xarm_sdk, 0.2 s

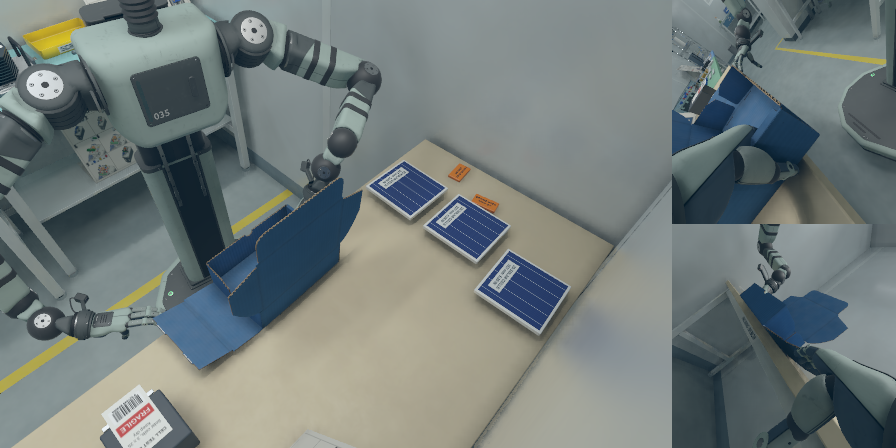R 362 -260 768, 27 53 -80, 37 71 60, 81, tips 13 -31 88, 18 110 90, 3 110 92, -10 111 87. L 347 173 815, -2 16 -99, -18 97 16, 5, tips 13 -38 105, 18 -56 103, 3 -55 103, -10 -56 102. Base. Camera 991 -182 1710, -53 37 -76, 56 83 2
right.set_servo_cartesian([361.6, -260.3, 768.2, 143.1, 0.0, 152.7])
right.set_gripper_position(850)
right.move_thumb(12.6, -31.3, 88.5)
right.move_index(18.2, 110.4, 89.9)
right.move_middle(3.2, 109.8, 91.6)
right.move_ring(-10.4, 110.7, 87.5)
left.set_servo_cartesian([347.3, 173.4, 814.7, 170.6, 0.3, -169.7])
left.set_gripper_position(53)
left.move_thumb(12.6, -37.6, 104.9)
left.move_index(17.7, -55.7, 102.5)
left.move_middle(3.5, -54.8, 103.3)
left.move_ring(-10.2, -55.7, 101.6)
base.move(0.0, 0.0, 0.0)

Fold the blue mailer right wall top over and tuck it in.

right.set_servo_cartesian([378.3, -254.2, 796.0, 146.7, 0.0, 158.2])
right.move_middle(3.0, 110.5, 91.1)
right.move_ring(-10.5, 110.7, 87.4)
left.set_servo_cartesian([345.8, 176.7, 804.1, 169.3, 0.2, -169.6])
left.set_gripper_position(0)
left.move_thumb(15.5, -62.0, 93.9)
left.move_index(16.9, -52.9, 103.6)
left.move_middle(3.5, -52.1, 103.3)
left.move_ring(-10.2, -53.9, 101.6)
base.move(-0.1, 0.0, 0.0)
